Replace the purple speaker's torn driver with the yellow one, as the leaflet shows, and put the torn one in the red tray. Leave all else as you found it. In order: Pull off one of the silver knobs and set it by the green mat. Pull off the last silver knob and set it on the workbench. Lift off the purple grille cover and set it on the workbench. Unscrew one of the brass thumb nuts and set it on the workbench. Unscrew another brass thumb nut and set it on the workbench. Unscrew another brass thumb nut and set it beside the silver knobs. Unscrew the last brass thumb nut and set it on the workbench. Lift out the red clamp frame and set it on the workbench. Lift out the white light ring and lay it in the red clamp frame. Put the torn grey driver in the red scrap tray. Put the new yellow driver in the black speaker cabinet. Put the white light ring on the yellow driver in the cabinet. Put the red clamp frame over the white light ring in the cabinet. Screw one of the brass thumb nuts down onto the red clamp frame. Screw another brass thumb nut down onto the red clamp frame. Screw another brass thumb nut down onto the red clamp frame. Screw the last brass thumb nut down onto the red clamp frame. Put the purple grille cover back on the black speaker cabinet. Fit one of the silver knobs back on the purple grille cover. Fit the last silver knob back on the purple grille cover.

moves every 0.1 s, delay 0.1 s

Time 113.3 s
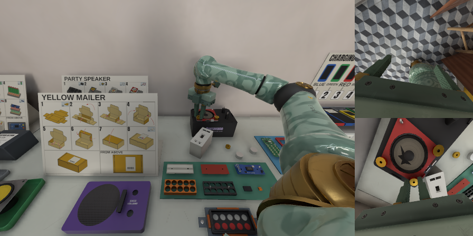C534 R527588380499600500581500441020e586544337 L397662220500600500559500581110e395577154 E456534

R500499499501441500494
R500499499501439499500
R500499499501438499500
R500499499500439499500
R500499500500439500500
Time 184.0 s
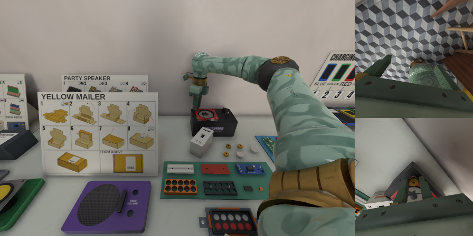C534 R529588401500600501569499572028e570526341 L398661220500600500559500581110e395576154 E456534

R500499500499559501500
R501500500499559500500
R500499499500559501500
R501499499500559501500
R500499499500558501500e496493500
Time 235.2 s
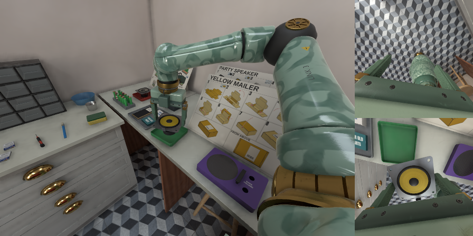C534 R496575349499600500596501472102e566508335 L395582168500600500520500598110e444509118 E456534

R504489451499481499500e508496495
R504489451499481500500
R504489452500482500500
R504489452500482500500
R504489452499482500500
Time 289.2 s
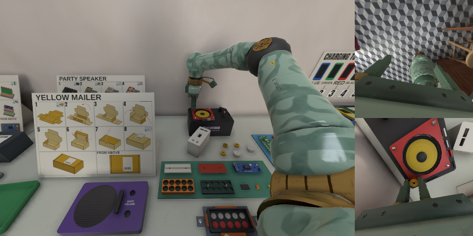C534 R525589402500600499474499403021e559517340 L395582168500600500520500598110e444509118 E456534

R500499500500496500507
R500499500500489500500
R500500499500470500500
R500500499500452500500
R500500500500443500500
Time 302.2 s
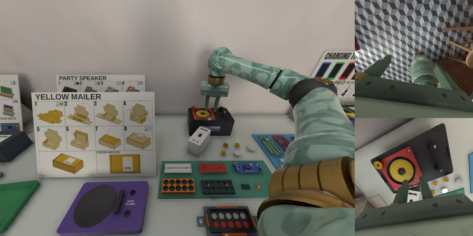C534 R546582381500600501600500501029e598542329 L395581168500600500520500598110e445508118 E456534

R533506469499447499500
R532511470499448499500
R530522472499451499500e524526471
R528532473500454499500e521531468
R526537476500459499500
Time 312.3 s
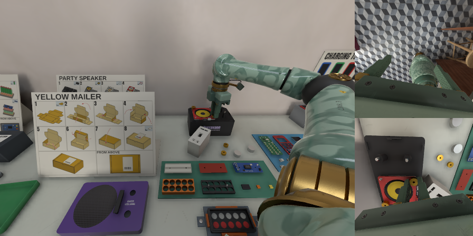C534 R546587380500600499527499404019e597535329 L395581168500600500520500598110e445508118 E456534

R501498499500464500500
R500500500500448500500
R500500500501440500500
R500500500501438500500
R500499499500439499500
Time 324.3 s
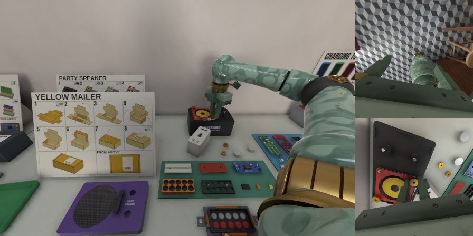C534 R546588380500600499532499405020e597536329 L395581168500600500520500598110e445508118 E456534

hold
R501499500500502500500
hold
R501498500500498500510
R501496499500492500508
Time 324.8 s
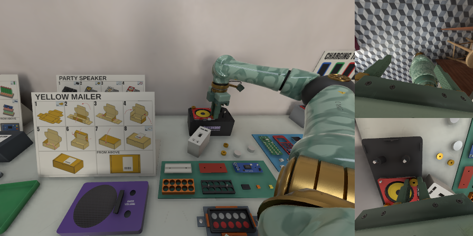C534 R546588380500600499520499402022e597536329 L395581168500600500520500598110e445508118 E456534

R500494499500482500500
R500497499500464500500e501506501
R500499500500449500500
R500500500500441500500
R500499500500439500500
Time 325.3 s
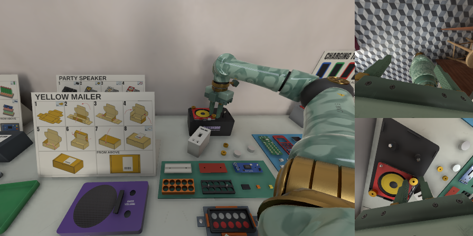C534 R546587380500600499578500438028e597537329 L395581168500600500520500598110e445508118 E456534

R500499499500438500500
R500500499500439500500
R500500500501439500500
R500500500501439500500
R500500500500439499500
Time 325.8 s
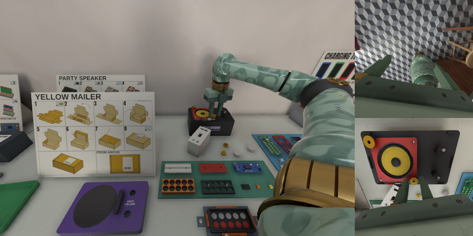C534 R546587380499600500590501544028e597538329 L395581168500600500520500598110e445508118 E456534

R500500500500439499500
R500499500500438500500
R500499499500439500500
R500500499501439500500
R500500500501439500500
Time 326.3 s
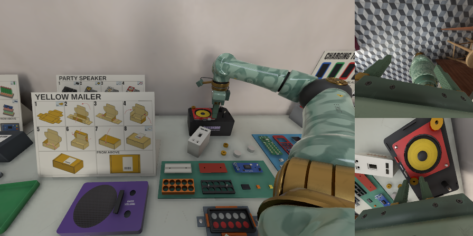C534 R546587380500600499500501600028e597538329 L395581168500600500520500598110e445508118 E456534

R501500500500439500500
R501499500500439500500
R500499500501439500500
R500500500501439500500
R500500499500438499500e500503501
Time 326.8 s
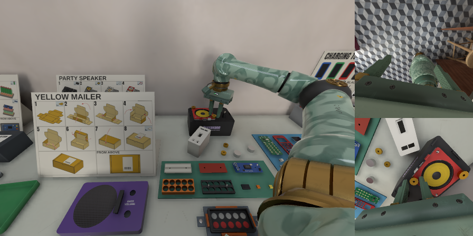C534 R546587380500600500410500544028e597539329 L395581168500600500520500598110e445508118 E456534

R500500500500438499500
R500500500500439500500
R500499500500439501500
R500499499501439500500
R500500500501443500500
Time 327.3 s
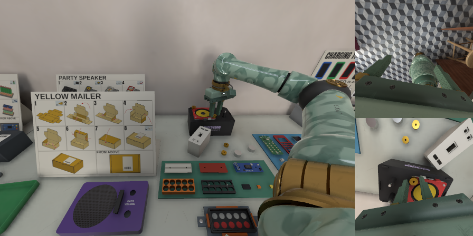C534 R546586380500600500421500438028e597539329 L395580167499600500520500598110e445508118 E456534

R500502500500464500500
R500503500500486500500
R500502500
hold
hold
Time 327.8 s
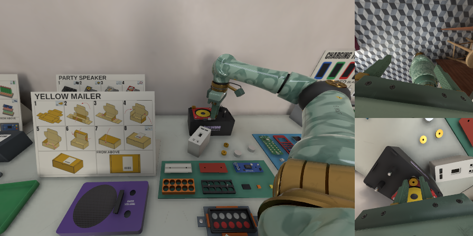C534 R546587380500600500445500416028e597539329 L395580167500600500520500598110e446508118 E456534

R501500500500508500488
R501500500500518500500
R500500499500536500500
R500500499500552500500
R500500499500559501494
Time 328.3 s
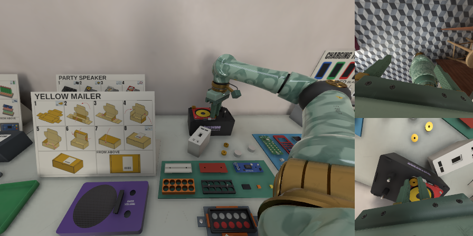C534 R546587380500600500413500451020e597539329 L395580167500600500520500598110e445508118 E456534

R500500499500561501500
R500499499499561501500e500501501
R500499499499562501500
R500499499499562500500
R500499499500561500500
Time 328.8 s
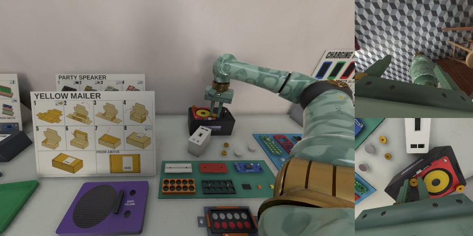C534 R547587380500600500418500557020e597539329 L395580167500600500520500598110e446508118 E456534

R500499499500561500500e500501500 Le500500499
R500499499500561500500
R500499499500561501500
R500499499500562501500
R500499499499561501500
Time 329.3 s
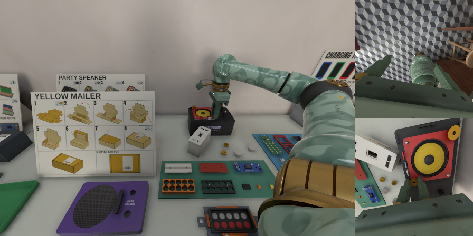C534 R547587380500600500516500599020e598539329 L395580167500600500520500598110e446508118 E456534

R500499499499561500500
R500499499499561500500e500499501
R500499500500562501500
R500499500500561501500
R500499500500561501500
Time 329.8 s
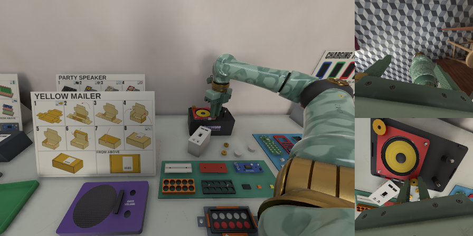C534 R546587380500600500596500529020e597538329 L395580167500600500520500598110e446508118 E456534

R500499500500562500500e501500501
R500499500500562500500
R500499500500561501500
R500499500500561501500
R501499500500561501500
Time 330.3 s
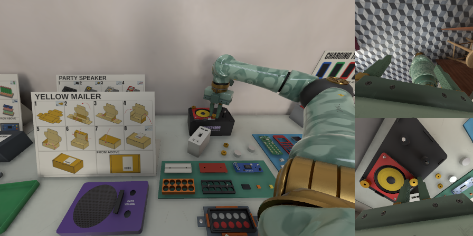C534 R546588380500600499568500427020e597537329 L395581167500600500520500598110e445508118 E456534

R501499500500557500500
R501499500500536500500e500500501
R500499500500514500500
hold
hold
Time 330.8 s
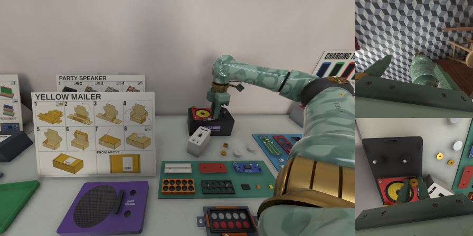C534 R546588380500600499520499402020e597537329 L395581168499600500520500598110e445509118 E456534

R501497499500496500510
R501495499500489500508
R500495499500471500500
R499498500500453500500
R500500500500444500500
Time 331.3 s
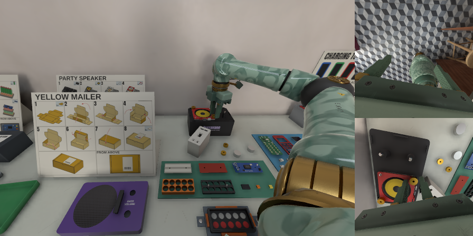C534 R546586380500600499556500417028e597537329 L395581168500600500520500598110e445509118 E456534

R500500500500442500500
R500499499501442500500
R500499499501442500500
R501500500500441499500
R501500500500442499500
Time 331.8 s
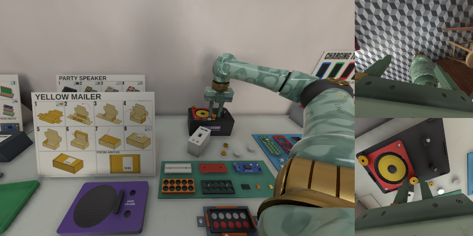C534 R546587380500600500600500508028e597538329 L395581168500600500520500598110e445509118 E456534

R500500500500442500500
R500500499500442500500
R500500500500442500500
R500499500500443500500
R500499500500443500500
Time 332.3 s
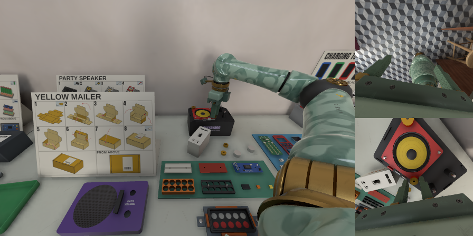C534 R546586380500600499533501594028e597538329 L395581168500600500520500598110e445509118 E456534

R500500499501442500500e501504501
R500500499501442500500
R500500500501442499500
R500499500500442499500
R500499500500443500500
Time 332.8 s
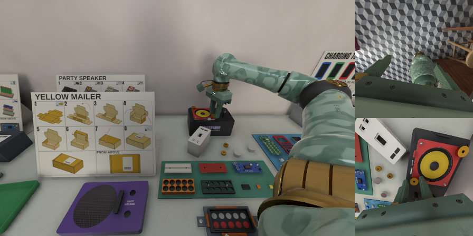C534 R546586380500600499442501581028e597539329 L395581168500600500520500598110e445509118 E456534

R500500500500442500500
R501500500501442500500
R500499500501442500500
R500500500500447500500
R500502500500466500500
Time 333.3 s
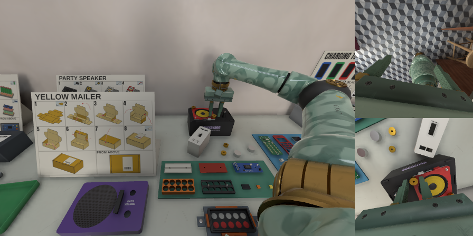C534 R546587380500600500400500491028e597539329 L395581168500600500520500598110e445509118 E456534

R500504499500487500500
hold
hold
hold
R500499500500500500472
hold
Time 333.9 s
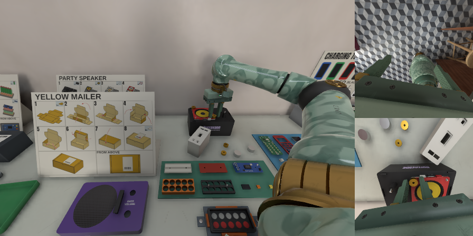C534 R546588380500600499402500480028e597539329 L395581168500600500520500598110e445509118 E456534

R501500500
hold
R500500500500511500500
R500500500500531501500
R500500500500546501500
